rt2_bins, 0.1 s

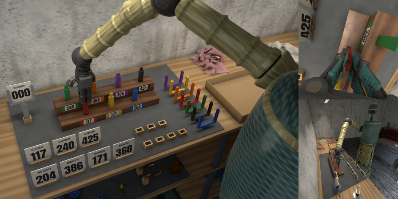R 908 -184 149, 1 0 -100, 85 -52 1, 13. Base. Camera 152 632 1121, 35 -67 -66, -85 -52 8

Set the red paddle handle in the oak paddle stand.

0 128 128 122 128 128 128 254 128 128 128
